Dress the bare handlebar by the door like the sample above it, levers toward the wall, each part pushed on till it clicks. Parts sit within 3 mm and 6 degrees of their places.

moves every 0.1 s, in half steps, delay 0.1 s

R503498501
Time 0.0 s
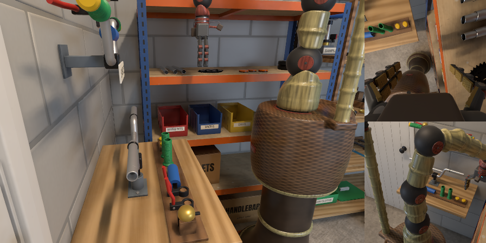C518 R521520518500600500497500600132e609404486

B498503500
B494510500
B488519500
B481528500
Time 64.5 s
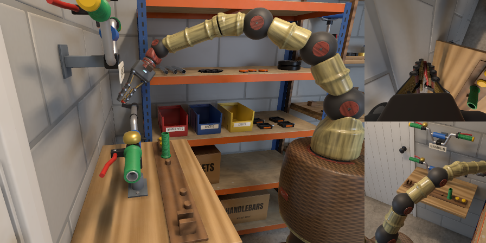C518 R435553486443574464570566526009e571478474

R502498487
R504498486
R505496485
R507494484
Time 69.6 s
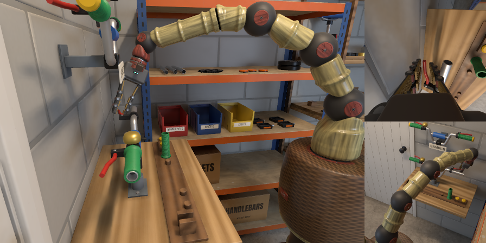C518 R441556453466588466585545529024e568476459

R546436510518502494500
R573426501532504488500
R592440488550508482500
R601476478564514479500
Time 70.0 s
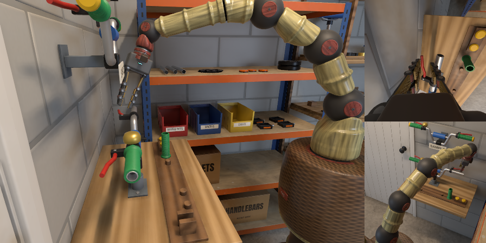C518 R448547455468592476586538533031e575468456

R594512475573516478500
R585534476577518481500
R582554478579518488500
R577566478583516495500
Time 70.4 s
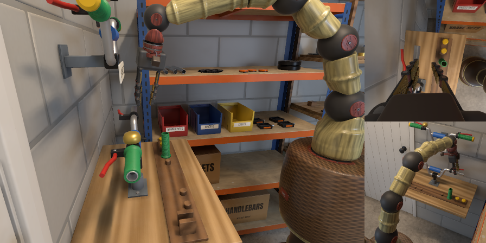C518 R467547451481596523593510535038e584461442

R575580474586510505500
R568592469587502514500
R562602464584492525500
R556602460575482530500
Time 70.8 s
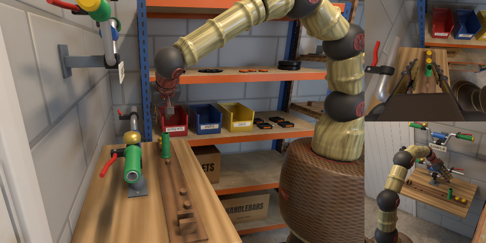C518 R482562446483567572596494528038e583467425

R546594464560474532500
R535580473543472526500
R518552494525480515500
R503526512
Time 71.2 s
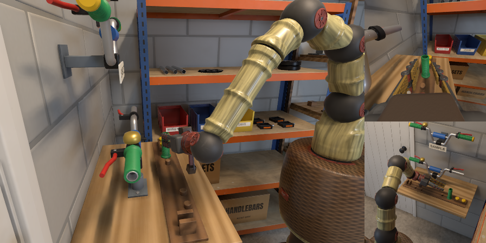C518 R491582438459523588590499543038e579486409

R496504516
R499500510
hold
hold
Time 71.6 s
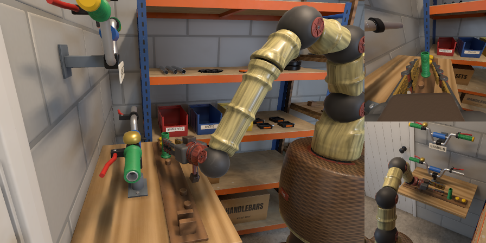C518 R491585440457520588590499544038e578487409

hold
hold
R501498506
hold
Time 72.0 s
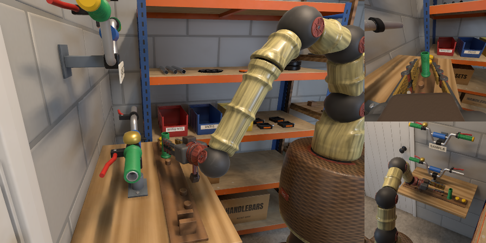C518 R491585440457521588590499544038e578487409

R502498503501500502500
R501496502
hold
hold
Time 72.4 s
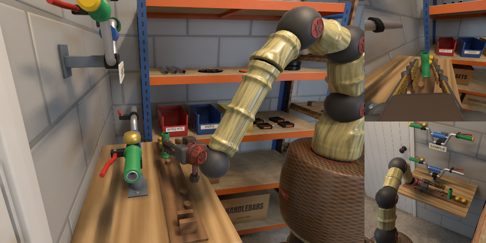C518 R490585440457520588590499544038e578487409

R493500523497500499510
R484504544
R475508561
R473510557
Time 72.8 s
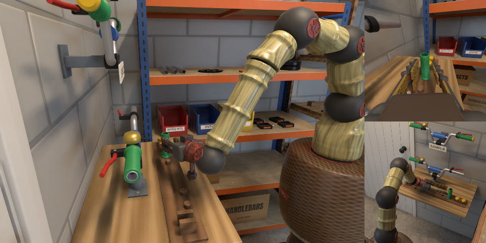C518 R488586446457521588590499544041e577487412

R479508547
R487504533
R494500517
hold
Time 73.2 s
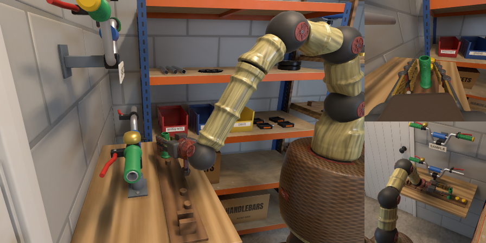C518 R484588454457521588590499544048e574489416

hold
hold
R503498501498500501474
hold
hold
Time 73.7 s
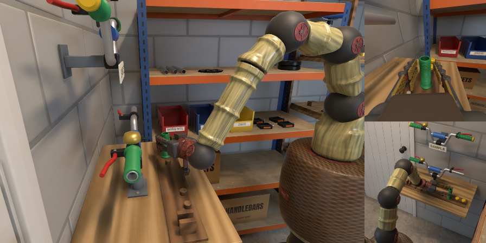C518 R484588454457521588590500544048e573489417

hold
hold
hold
hold
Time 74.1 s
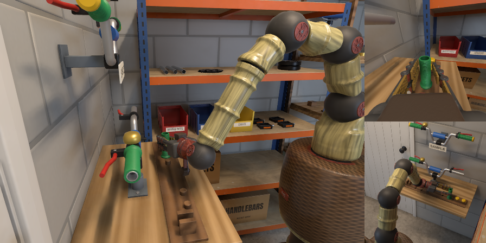C518 R484588454457521588590500544035e573489417

hold
hold
hold
hold
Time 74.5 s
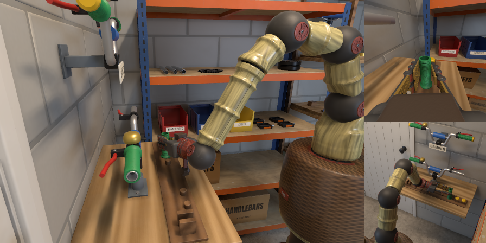C518 R484588454457521588590500544030e573489417

R504492502
R504468502500500500490
R500442507496502498500
R479430535467512483500
R459436564437522467500
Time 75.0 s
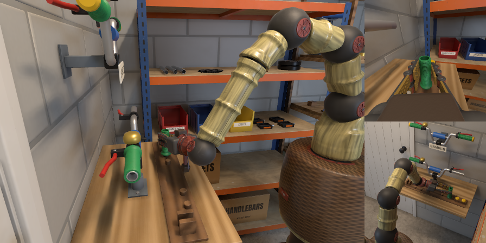C518 R484583454457522588590500544030e576485418

R442446576416518463500
R439462570411506471500
R440464560413496486500
R445464556420490498500
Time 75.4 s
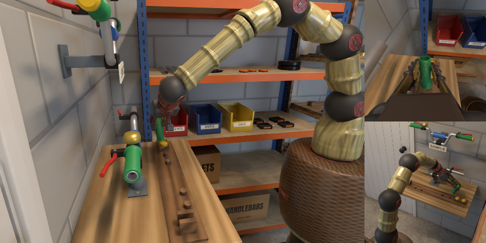C518 R474573467477570568594498534030e579470435

R450464553426488508500
R454468552430488515500
R458472550436490521500
R460476547438490525500
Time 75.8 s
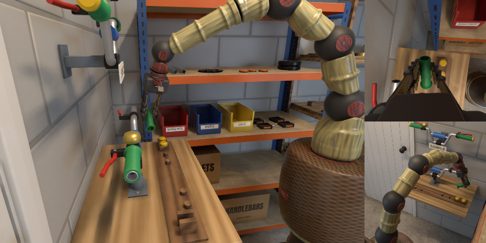C518 R461566479469594517590523536030e581464456

R459474538441494530500
R458472531445496532500
R462472522450498534500
R468472512458498531500
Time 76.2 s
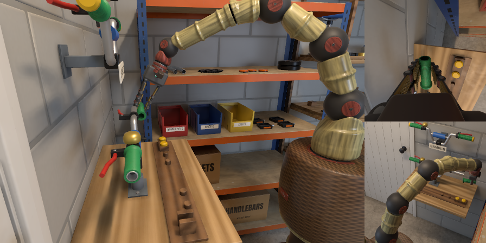C518 R453561486453587484583550526030e581466467

R482480497474500522500
R496492481485500511500
R503498477
hold
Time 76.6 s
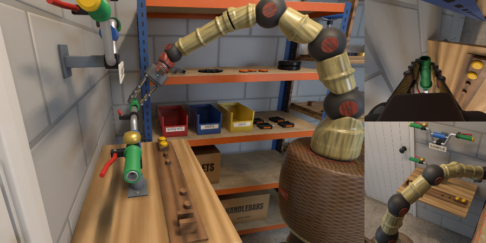C518 R448557487440573466573567514030e581468473

hold
hold
hold
hold
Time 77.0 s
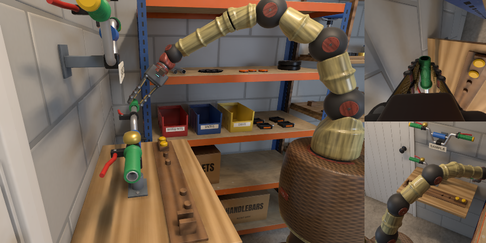C518 R448557486440573466573567514030e581468473

hold
R503496494
R504496491
hold
hold
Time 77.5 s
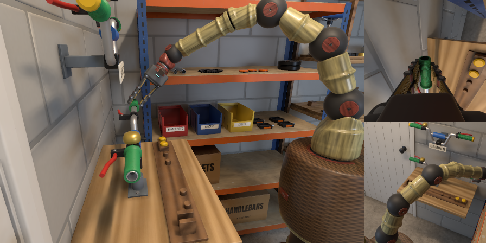C518 R448557485440573466573567514030e581468472

hold
hold
R502496496
R503494494498500501500
R505494488
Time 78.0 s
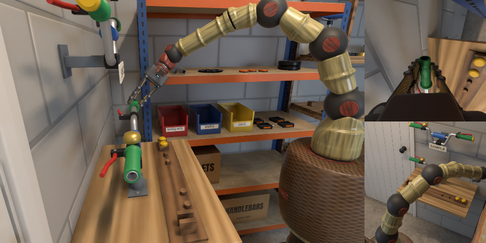C518 R448557485440573466573567514030e582468472

R504494486
R505494485
R505496485
R506496487
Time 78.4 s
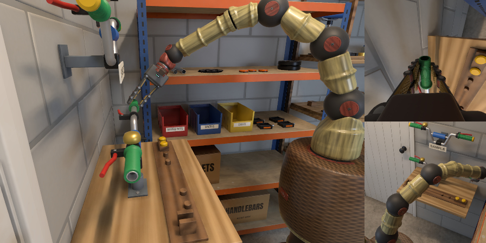C518 R449557482440572466573567514030e582467471

R505496488
R503496489
hold
R502496496
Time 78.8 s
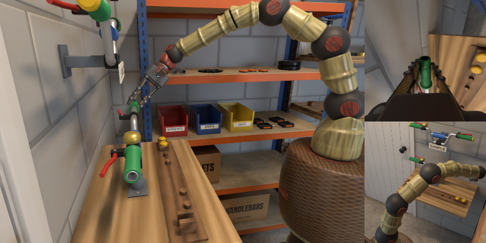C518 R449557481440572466573567514030e583467470

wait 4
R503496501
hold
hold
hold
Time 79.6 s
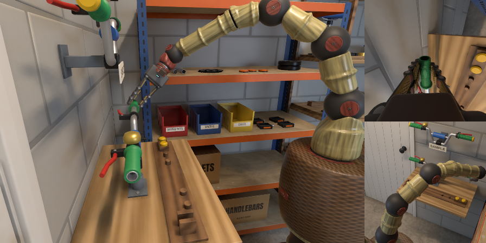C518 R449557481440572466573567514030e583467470

R507494480
R511494459
R514496441
R515496435
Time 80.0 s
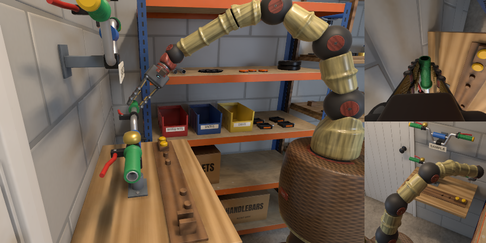C518 R450557476440572466573567514030e584466468

R514496434501500497500
R515496435
R514496441
R513496451
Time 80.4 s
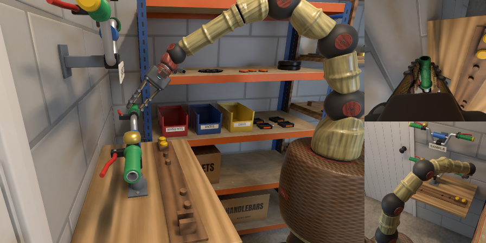C518 R453557463441573466574566514030e587463463

R509494460497498499500
R509496467496496500500
R507496468493494500500
R510496462
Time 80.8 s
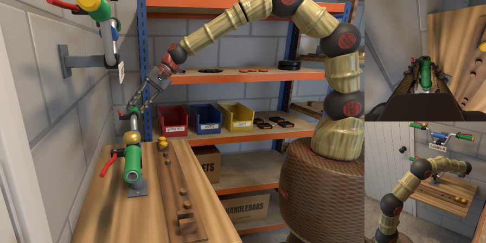C518 R454557458441573466574566514030e588461460

R510494462495494499500
hold
hold
R505496481497498499518
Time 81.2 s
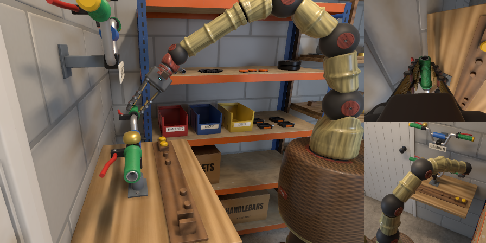C518 R454557458441573466573566514030e589461459

R503496494500500500500
R502496496
hold
hold
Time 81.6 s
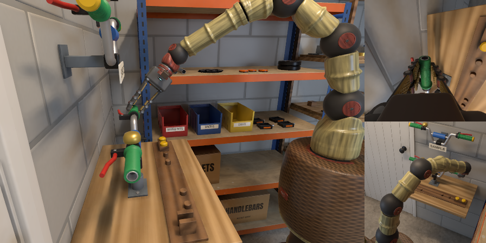C518 R454557458440573467573566514030e589461459

hold
hold
hold
hold
